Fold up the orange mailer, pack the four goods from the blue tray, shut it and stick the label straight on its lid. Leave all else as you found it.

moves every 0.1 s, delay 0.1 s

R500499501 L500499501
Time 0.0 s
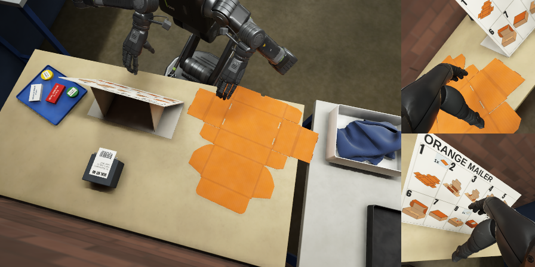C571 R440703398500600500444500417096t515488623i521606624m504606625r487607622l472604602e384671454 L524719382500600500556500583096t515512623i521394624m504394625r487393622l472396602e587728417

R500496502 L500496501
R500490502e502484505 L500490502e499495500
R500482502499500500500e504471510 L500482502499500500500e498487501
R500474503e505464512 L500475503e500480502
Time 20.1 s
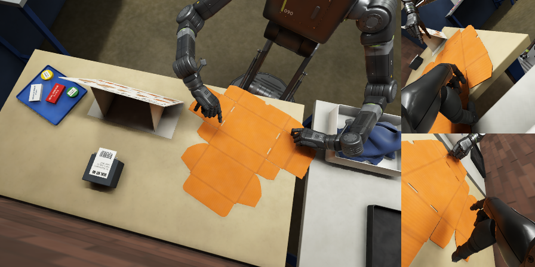C571 R505728351493592462586486451072t515488623i515605624m506544574r490540566l479539560e485706453 L606758334481598504586519453027t516482607i516424608m506456574r490460566l479461559e682723377

hold
hold
hold
hold
Lt501502500
hold
hold
Lt501502499
hold
hold
hold
Lt501501499
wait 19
Lt500501500
hold
hold
Lt501501500
hold
hold
hold
R498505499499500500500t500503501i500495502 L499482499499500501500e498499497
R495510497t500507502i500492502 L495467495
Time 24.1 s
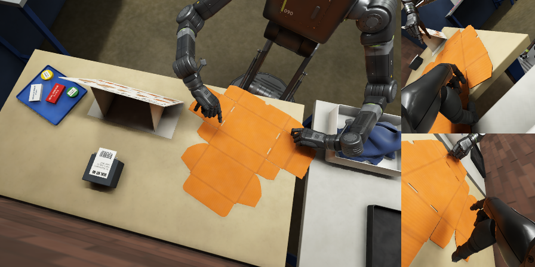C571 R505728351493592462586486451072t515488623i515605624m506544574r490540566l479539560e485706453 L606757334481598505586519453028t516483606i516424608m506456574r490460566l479461559e682723377

R493513496499500500500t500511501i500491501 L484471483496501503500
R493512496498500501500t500512500i500492500 L474486470493502504500t499499500
R493513496t500510498i500490496 L468494463491503504500
R493512496t500508494i500494498 L466495462491503504500
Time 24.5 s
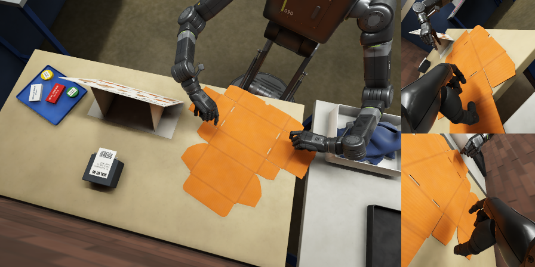C571 R502734349493591460586485451053t515501624i515594625m506544574r490540566l479539560e486708453 L599748325477597498585519450028t516483607i516424608m506456574r490460566l479461559e676721370

R494512496499501501500t500507492i500494493 L466495462491503504500
R495513497498501501500t500506491i500493489 L467495462491502504500
R496515498t500506490i501489485 L468496462490502505500
R495518498t500505491i500496492 L469499464491502504500
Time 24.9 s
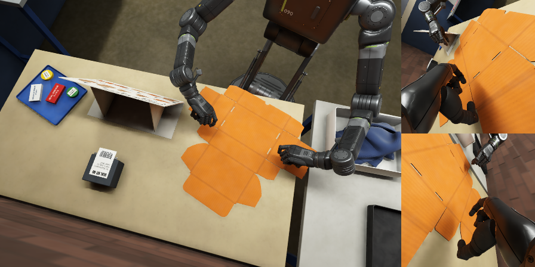C571 R500740347492591459586485451037t516511615i515582615m506544574r490540566l479539560e488709452 L584746307471595487581517444027t516482607i516424608m506456574r490460566l479461559e661718359

R497527499499500500500t501506493i501497495 L476511472493502503500
R499534500t500504498i500499500r500500499 L485522483495501502500
R500524500t500510498i501491497m500500497r500500497l500501498 L494518493
R500507501t500502499i500498499m500500499r500500499l500501500 L499506498
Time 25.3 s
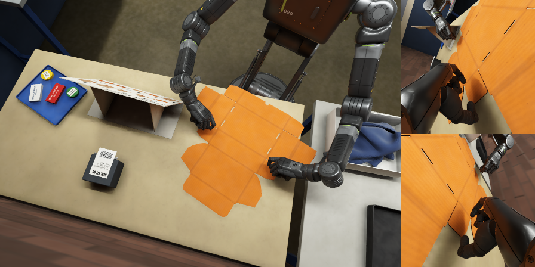C571 R498752346492590458586485451028t516517608i516577608m506544574r490540566l479539559e491713452 L575752296467592480579515441027t516482607i516424608m506456574r490460566l479461559e648714354

Rt500499499i500501500m500500501r500500501l500500501
hold
Rm500500501
hold
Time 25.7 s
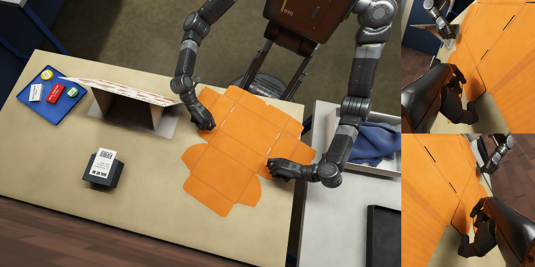C571 R498753347492590458586485451027t516518607i516576608m506544574r490540566l478539560e492714452 L575753296467592479579515441027t516482607i516424608m506456574r490460566l479461559e648715354

hold
L500498502
hold
L501498501
hold
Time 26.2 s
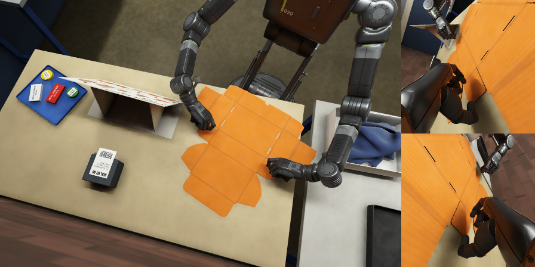C571 R498753346492590458586485451027t516518607i516576608m506544574r490540566l478539560e492714452 L575753296467592479579515441027t516482607i516424608m506456574r490460566l479461559e648715354

hold
Le503498498
Le510492494
Le515487490
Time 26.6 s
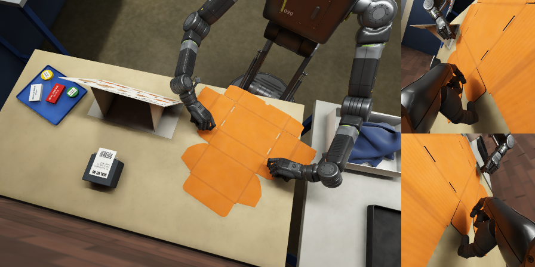C571 R498753346492590458586485451027t516518607i516576608m506544574r490540566l478539560e492714452 L575753296467592479579515441027t516482607i516424608m506456574r490460566l479461559e648714354

L500498500e515484489
Le513484490
Le512483490
Le511482490
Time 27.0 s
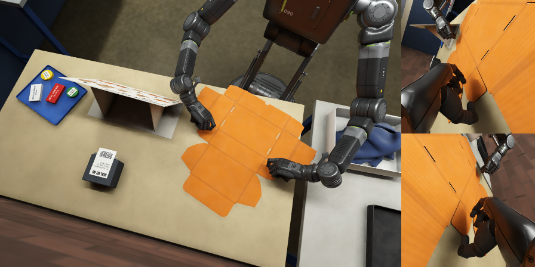C571 R498753346492590458586485451027t516518607i516576608m506544574r490540566l478539560e492714452 L575753296468592479579515441027t516482607i516424608m506456574r490460566l479461559e654708349

Le510482491
Le508482491
Le506482492
Le505482492
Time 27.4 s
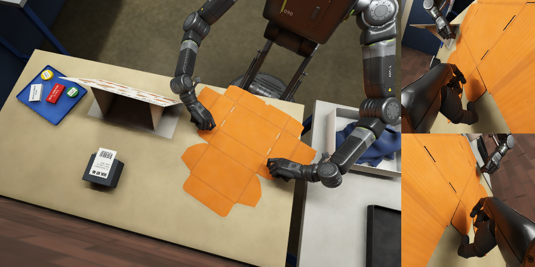C571 R498753346492590458586485451027t516518607i516576608m506544574r490540566l478539560e492714452 L575753296468592479579515441027t516482607i516424608m506456574r490460566l479461559e659701345

Le503482492
L500499502e502482493
Le501482493
Le500483493
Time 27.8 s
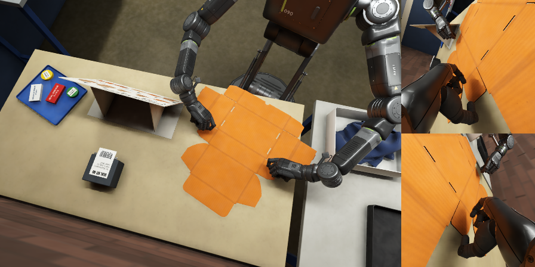C571 R498753346492590458586485451027t516518607i516576608m506544574r490540566l478539560e492714452 L575753296468592479580515441027t516482607i516424608m506456574r490460566l479461559e661693342

Le499484494
hold
hold
hold
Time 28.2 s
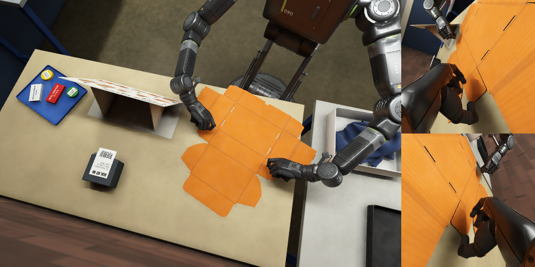C571 R498753346492590458586485451027t516518607i516576608m506544574r490540566l478539560e492714452 L575753296467592479579515441027t516482607i516424608m506456574r490460566l479461559e661687340

hold
hold
Re491490501
R500499500e484481502
Re482478502
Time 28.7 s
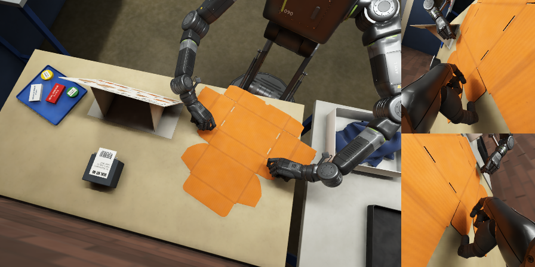C571 R498753346492590458586485451027t516518607i516576608m506544574r490540566l478539560e488710452 L575753296467592479579515441027t516482607i516424608m506456574r490460566l479461559e661687340

Re484479501
Re486478500
Re488478499
Re489478498
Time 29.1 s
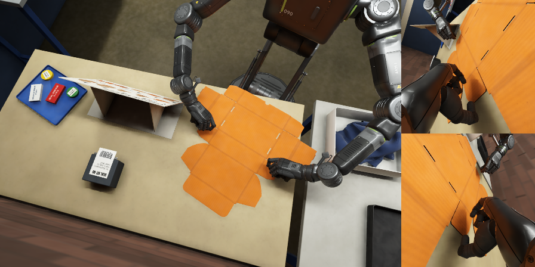C571 R498753346492590458586485451027t516518607i516576608m506544574r490540566l478539560e483703452 L575753296467592479579515441027t516482607i516424608m506456574r490460566l479461559e661687340

Re490479497
Re491479496
Re492479495
Re494480494
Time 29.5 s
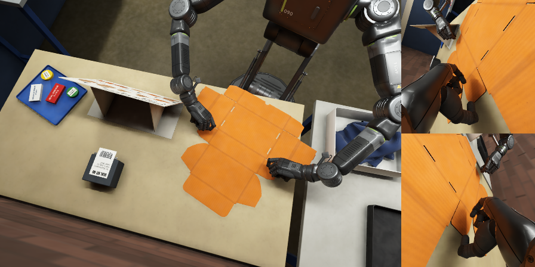C571 R498753346492590458586485451027t516518607i516576608m506544574r490540566l478539560e479694451 L575753296467592479579515441027t516482607i516424608m506456574r490460566l479461559e661687340

Re495480494
hold
hold
hold
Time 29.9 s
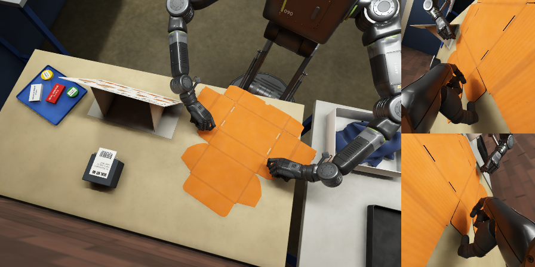C571 R498753346492590458586485451027t516518607i516576608m506544574r490540566l478539560e477686449 L575753296467592479579515441027t516482607i516424608m506456574r490460566l479461559e661687340

R503509501500500501500 L498508502
R505517499e505507494 L496517503
R507514497 L494514505
R507504496 L493504505
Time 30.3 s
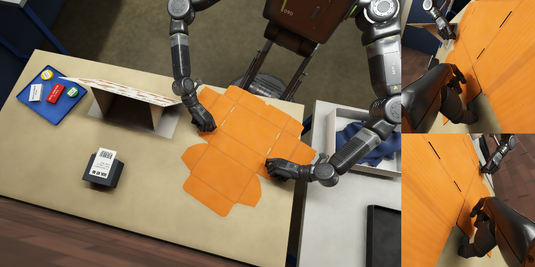C571 R500757346491590458586486451027t515518606i516576608m506544574r490540566l478539560e478688448 L574757297467592479579515441027t515482606i516424608m506456574r490460566l479461559e659689340

R507502498 L494502506
R505502498t502499500 L496501504t501501500
R504501498 L496500504t502500500
R504499499 L497498504e499496498
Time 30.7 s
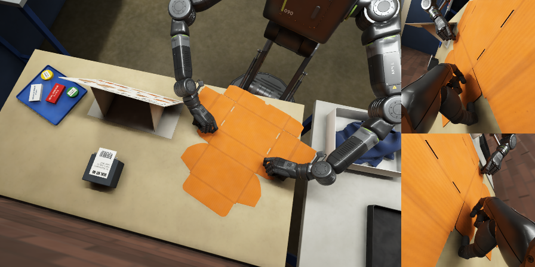C571 R501757344490590458586486450028t515516607i516576608m506544574r490540566l478539560e478688446 L572757298468592478580514441029t515484607i516424608m506456574r490460566l479461559e658689340

R505493499t502501500 L497492504500501501500
R505487499 L496486504
R506482499t501503499 L495481505t500497499
R508481498 L494481506t499497498
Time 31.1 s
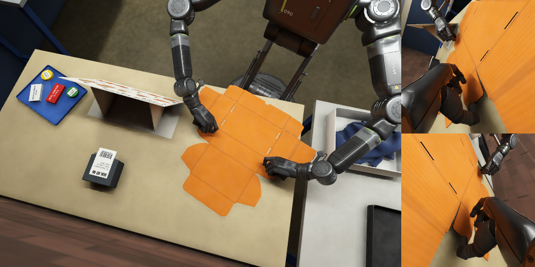C571 R501754344490590458586486451030t518515608i516576608m506544574r490540566l478539560e478686446 L572754298467592478579514441030t518485608i516424608m506456574r490460566l479461559e659687339

R509482497t499504498 L492483507t499496498
R510483495t498501500i500499500 L491484508t499499500i500501500
R513484493499499499500t498503500i500496499m500500499r500500499l501500499e500489493 L488484510t499497499
R515484492t499504500i501495499m500500497r500500497l501500498 L486484511501501501500t499499500i500503500
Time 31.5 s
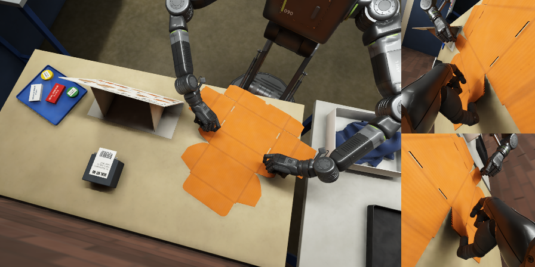C571 R503747343490590458586486451030t517515608i516575608m506544574r490540566l478539560e477682446 L570747299467592478579514441030t516485607i516424608m506456574r490460566l479461559e661684339

R519484489498498497500l501500497 L482484514503502503500t500494499i501504499m500500499r500500499
R522486486497497494500i500499499m500500497r500501498 L478485516505503506500t500495499m500500498r500500498l500500498
R525490484496496492500r500501499l500501499 L475490517505504507500t500495499i500503499m500500497e490504499
R525496484495496492500t501507499i500496500r500501499l500501499 L475496517505504508500t501494499i500504499r500499498l500499498e488507500
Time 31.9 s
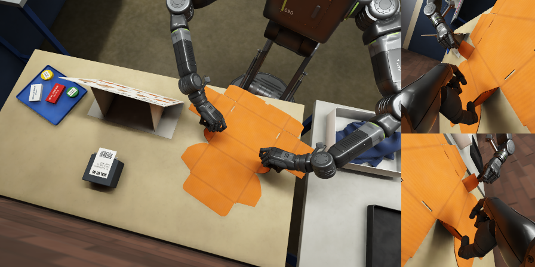C571 R511739339496589455586480454025t515517607i517571606m506544571r490540563l479539557e477679442 L562739305462591482577521439024t515481606i517428607m506456573r490460565l478461558e659682338

R525503484495495492500i501496500 L475502517506504508500t501495499i500504499m500500498r500499498
R525508484494495492500t502504500i500495500m500500499r500500499l500500499 L476507516506504508500t502496500i501504499m500500498r500499498l501499498
R522515486494496492500t503504500i501495499r500500499 L478513515506503508500t502496500i501505499r500500498
R519518489495497492500t502503500i501495499 L482517514505503507500
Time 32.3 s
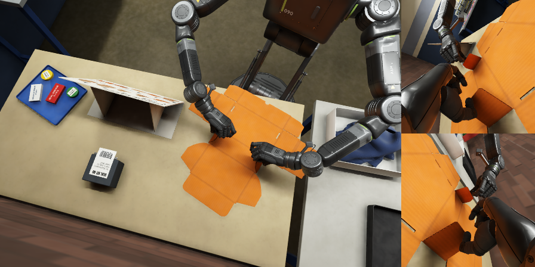C571 R522741330510585448586466462014t516525605i518566606m506544570r490541562l479540556e484691437 L551741312450586493570535438014t517474605i518434606m506456570r490459562l479460556e652689339

R516521492497498495500t501502500i500498500 L485521513503502505500i500501501
R513522494t500502500i500498500e515517490 L489522510t501498501i500501501r500500501l500501501
R507514497t500503500i500497500e508508494 L494514506t501498500i500502500
Rt501504500i501496500e503503498 Lt500497500i500504499
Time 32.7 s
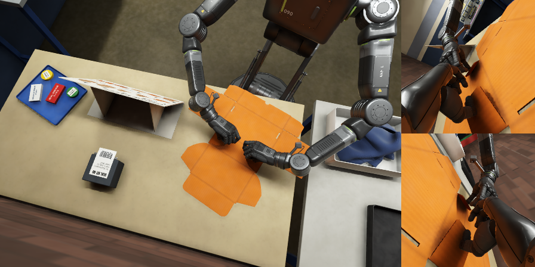C571 R528749327515583446585462465010t517528605i518563606m506544569r490541562l479540556e489698434 L546749315446584496567540437010t517471605i518436606m506456570r490459562l479460556e647695341

R500499501t501500502i500503502m500499504r500499503l501499503 Lt500495499i500505499r500500499l500500499
Ri499504502 Lt500501502i500498502m500500502r500500502l500500502
Rr500500502 Lt500503502l500501502
Rt500498501m500501502r500500502l500500501 Lt500504502m500500502
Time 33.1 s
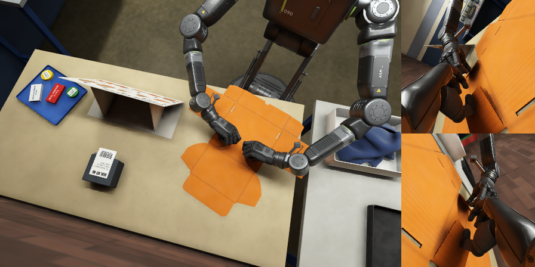C571 R528750327515583446585462465009t518530607i518564608m506543573r490540565l479539558e490698433 L546750316446584496567540437007t517469606i518437607m506456570r490459563l479461557e646696341

Rl500500501 Lt500503501m500500502r500500502l500500502
Rt500498500r500500501 Lm500500503
R499497502t500497500i500502500 L501497500t500504501i499498500
R492483507501501503500t500495500i500503500 L508484495498499497500t500506501i499497500
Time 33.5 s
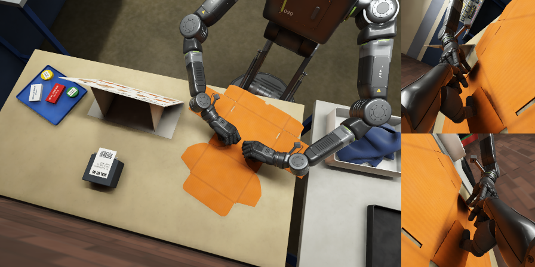C571 R528750327515583446585462465011t517528607i517565608m506543574r490540566l479539559e490698433 L546750316446584496567540437011t517472607i518435608m506456573r490459566l478461560e646696342

R482468513503503506500i500502500 L518468489496497494500t500504501e521472490
R475463519505505508500t499493500i499505500 L527462486494496492500t499507500i499494500e527464489
R473468525507505509500t499499500i499502500 L533467485494496491500t500501499i500497500e528466492
R478478531508504507500t499496499i499506499e479460519 L536479492495497490500t499504499i499494500
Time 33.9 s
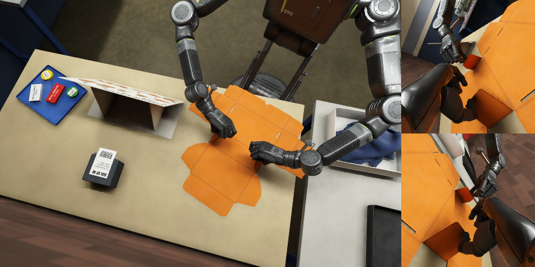C571 R519738333504587450587472458020t517522607i517570608m506544574r490540566l479539559e482687438 L554738310455588488573529438021t517479607i517430608m506456574r490459566l478461560e654686338

R487488535508503504500t500499499i500503499e483467522 L537488501498497491500t500500499i500498499
R499497541509502501500t500497500i500504500 L537496515502498492500t500502500i500497500
R510503545510501497500i500502500 L537503526505499493500i500498500
R515505547510500495500 L537506532507500493500t500502500
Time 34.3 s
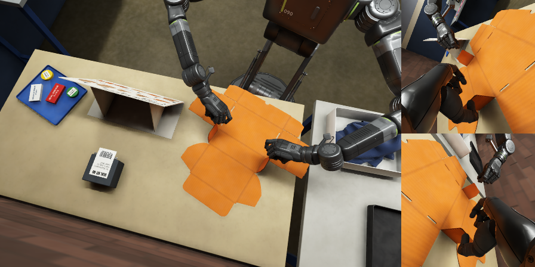C571 R515735349498592461586482452024t517520606i517574608m506544574r490540566l479539559e474672447 L571735313467593486578519441024t517480607i517426608m506456574r490459566l478461560e668677339

R516506547509500495500t500499500e493492523 L537506533507500494500
R515506546509500495500 L537506533507500494500
R516506547510500495500t500499500i500501500 L537506533507500494500i500499500e529491513
R516507548510500495500 L538507533508500493500
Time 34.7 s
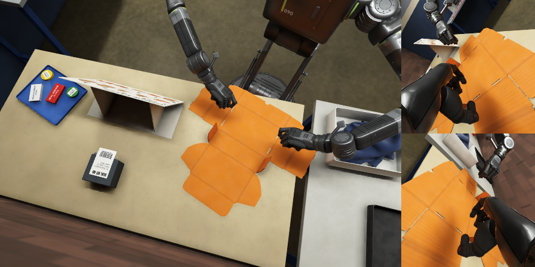C571 R522738370505596474584482449025t517519606i517575607m506544574r490540566l479539559e470669458 L587738327475597495580518443026t517482607i516425608m506456574r490459566l478461560e682675344

R516506547509500495500t499499500 L537506532507500494500t500501500
R515509544510500495500e498499520 L535509531507500494500
R513513539509500496500e499499515 L530512528507500494500t499501500
R509525527506500497500e500508508 L521525519505500496500
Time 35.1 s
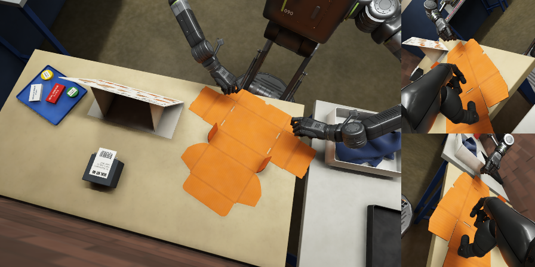C571 R529741390511599488583484446027t516518607i517576607m506544574r490540566l479539559e469668468 L602741341484599505582516445027t517482607i516424608m506456574r490459566l478461560e693672351

R504536514e502517499 L511536510
R501528505 L504528504
R500510501 L500510500
hold
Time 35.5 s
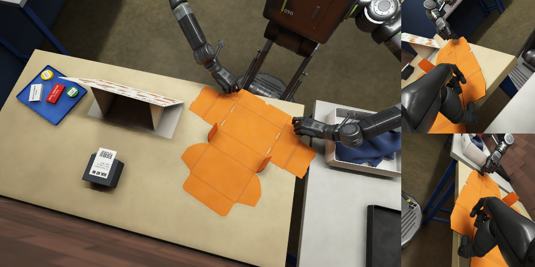C571 R530753395513599491583484446027t516518607i517576607m506544574r490540566l479539559e469673470 L607753345486599508582516446027t516483607i516424608m506456574r490459566l478461560e695674352

hold
R500504498 L498504500500500499500
R500510495 L496509498
R499512494 L494512497
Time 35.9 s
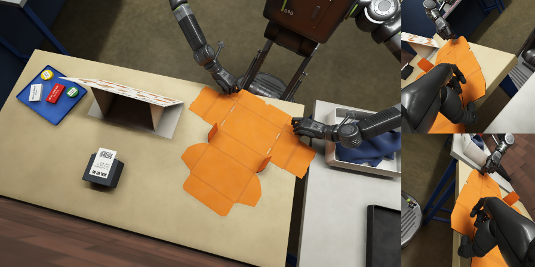C571 R530754395513599491583484446027t516518607i517576607m506544574r490540566l479539559e469673469 L606754345487599508582516446027t516483607i516424608m506456574r490459566l478461560e694675352

R499511494 L494511498
R502506495500500500500 L494506501500500499500
R506502496 L493501504
R507502497 L493499504
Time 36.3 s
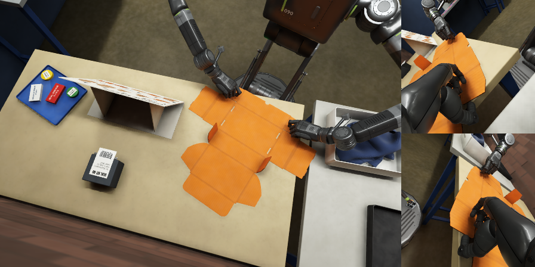C571 R531757392513599491583485446027t516518606i517576607m506544574r490540566l479539559e470676466 L604758344488599508583515446029t517484607i516424608m506456574r490459566l478461560e691677350

R505502498 L493499505t499498499
R502501499t501499500 L494498505t499497499
R501499500 L494495504t499496499
R501493500 L494490504t498495498
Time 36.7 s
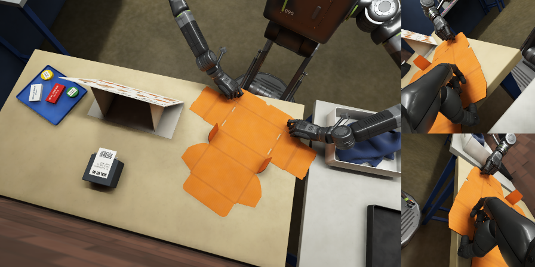C571 R533757391512599492583485446028t516517607i517576607m506544574r490540566l479539559e470676464 L604758344488599508583514446031t517486608i516424608m506456574r490459566l478461560e690678350

R502487500 L494484505500501501500t498494497
R503483499t500501500e498488498 L493480505t497493496
R506482498t499503499 L493481506t497493496e500491498
R508483496 L492483507
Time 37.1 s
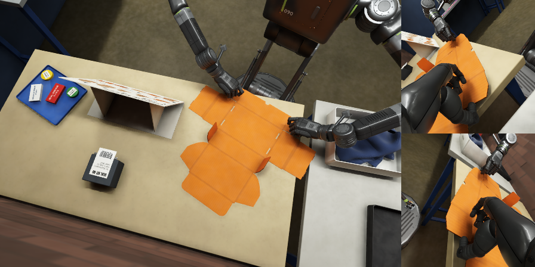C571 R533753391512599492583485446031t517514608i517576607m506544574r490540566l479539559e470673464 L602752345488599508582515445029t517484607i516424608m506456574r490459566l478461560e691676350

R510483495t499502500i500499500 L490484508t499497498i500501499
R512484493t499505499i500497499m500500499r500501499l500500499 L488485509t499497499i499500500
R514485492499500498500t499506499i500496499m500500497r500501498l500501498 L485485510502501501500t500499500i500502500
R518485489498500496500r500500497 L482485513503501504500t500496500i500503500m500500499l501500499
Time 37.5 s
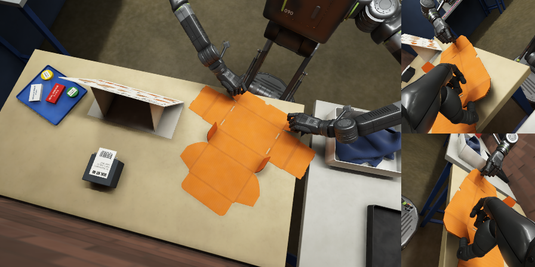C571 R536744389512599491582485445030t517513608i517573607m506544573r490541565l479539559e469668462 L599744347487599508582515445027t517482606i516425608m506456574r490459566l478461560e691673349

R522485486496500493500m500500497r500500498l500501498 L478486515504500506500i501504499m500500498r500500498l501500498
R525490484495499492500 L476491516506500507500t500495499i501504499m500500497
R525497483495499491500t500506499i500497500r500500499 L476496516507501508500t500495499i500504499m500500497r500500497l500499498
R525503483494500490500t501505499i501495499m500500499e506522487 L475501516506500509500t500496500i500504499l500499498
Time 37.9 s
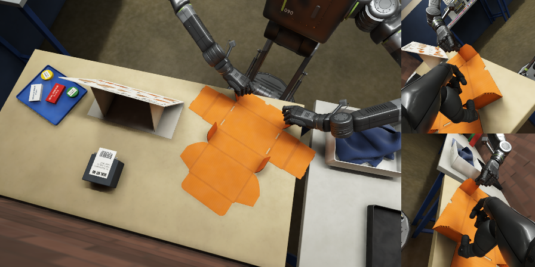C571 R544738383520597486581476447023t516520606i517572607m506544570r490540563l478540557e470668459 L591739353480597513581524446020t516478605i517429607m506456572r490459564l479461558e689673348

R524508484494500490500t501503499i501495499r500501499l500500499 L475505516506500509500t500496500i500505499m500500498r500500498
R522514486494500491500t501503500i501495499m500500499r500501499 L478511514506500509500t501496500i501505499l500500499
R519519488494500492500t501504500i501495499 L481517513505500508500t501495499i501505499l500500499
R515522491t500504500i500495500 L484522511503500505500t501495499i501505499m500500499e486518498
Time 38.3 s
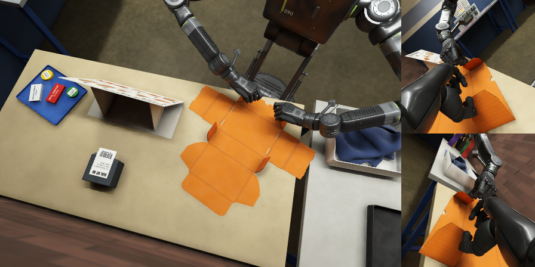C571 R554743376532592479577461449014t517526605i518565606m506544569r490541562l478540556e473679454 L581742359468592521577538449011t517472604i518435606m506456569r490459562l479460556e684680347

R512523493t500504500l501500500 L488524509t501494499i501505499r499499499
R507515496t500504500i500496500 L494515505t501494499i501505499
Rt501505499i501496499r499500499 L498505503t500504502i499496503m500500506r500501505l500501504
Rt500498502i499504502m500500502r499500502l500500502 Lt499507504r500501505
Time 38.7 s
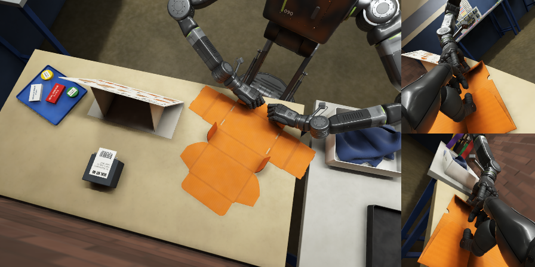C571 R559750373535591477576458450006t517531605i518560606m506544569r490541562l479540556e477690451 L576750362466591523576542450002t518465603i519441605m506456569r490459561l478460555e679686346

Rt500496502 Lt499508504r500501503
Rt500495503m500500502r500500502 Lt499505503m500500501r500500501
R500500501t501496502m500500502r500500502l500500502
Rm500500502
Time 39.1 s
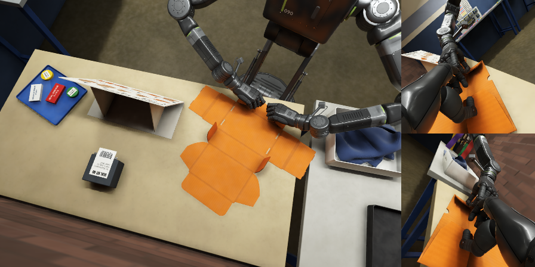C571 R559750374535591477576458450010t517529607i517565608m506543571r490541564l479540558e477690451 L576750362465591523576542449012t517473607i518435608m506456574r490460566l478461559e679686346

Rm500500502 Lt500501500
R500500501m500500502r500499501l501499501
Rt499500500 Lt501500500
Lt501499500
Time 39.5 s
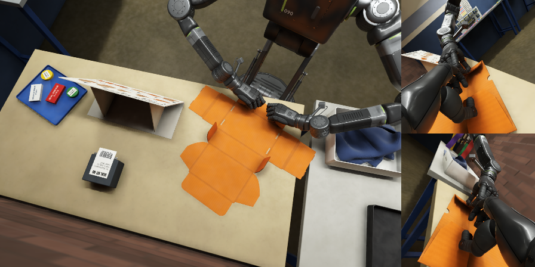C571 R559750374535591477576458450012t518527607i517565608m506543574r490541566l479539560e477690451 L576750362465591523576542449013t517474607i518435608m506457574r490460566l478461559e679686346

Rt500501499
R496490504501500501500t500497499i500503500 L505490497499500499500t499502499i499497500
R487474510503500504500e488464502 L514473491497500496500t499503499
R478465515505500507500t499493501i499505500e484448506 L523464485495500492500t499506501i499495500
R473466518506500509500t499495500i499504500e487448510 L528466481494500490500t500505500i500495500
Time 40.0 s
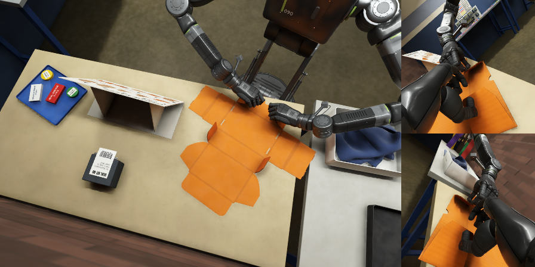C571 R556746375533592479577461449015t517526606i517568608m506543574r490540566l479539560e475683452 L579745360468592521577539449015t517474607i517433608m506457574r490460566l478461559e682682346

R468475519506500510500t499496500i499505500e490461518 L529475476493500490500i500495500
R462484516505500510500i500504500e493473522 L528484469494500491500t500503499i500496500
R457493512503500508500t500498500i500503500e495488525 L526492462496500493500t499502500i499497500
R455501506500500506500e496500526 L523498458498500496500
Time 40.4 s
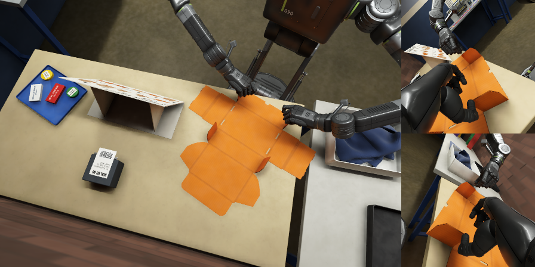C571 R542735383519597486581476447023t516520607i516573608m506543574r490540566l479539560e470666459 L592735349481597512581523446023t517480607i517427608m506457574r490460566l478461559e689671348

R454507503498500505500i500501500e497507526 L520502456499500497500t499501500
R453509502497500505500e498507524 L519503454498500498500t500501500i500499500
R452509502496500505500t500499500i500501500e500507519 L519503454t500501500
R452509503496500505500e500506517 L520504455499500498500t500501500
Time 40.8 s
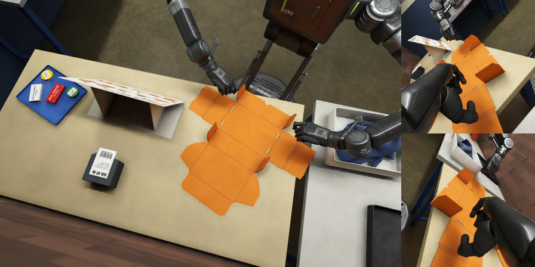C571 R522737384511598483583482447025t517519607i517575608m506543574r490540566l479539560e468667470 L601735330485598510582518446026t516481607i516425608m506457574r490460566l478461559e689671348

R454510502496500505500t499499500 L517510458
R458515501497500504500 L513519465499501498500
R463522498498500503500 L508530472
R470532495 L504540478e475517493
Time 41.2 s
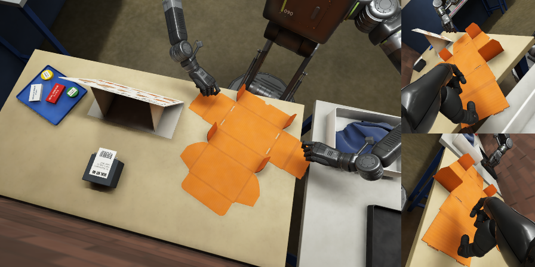C571 R500743384505597478584484448026t516518607i517576608m506543574r490540566l479539560e469672476 L609741311487599509582516445027t516482607i516424608m506457574r490460566l478461559e681675343

R480529495 L501536486e478515494
R491515498 L500518494
hold
hold
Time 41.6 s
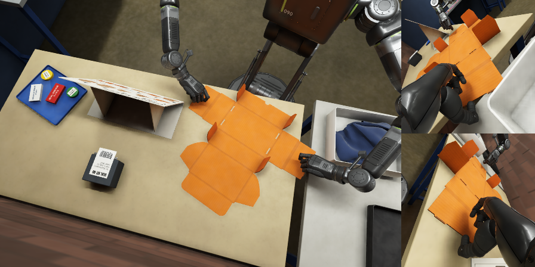C571 R493753382504597478584484448027t516518607i517576608m506543574r490540566l479539560e470677473 L610753305488599510582516445027t516482607i516424608m506457574r490460566l478461559e675680342

hold
hold
L500499500
R500499500
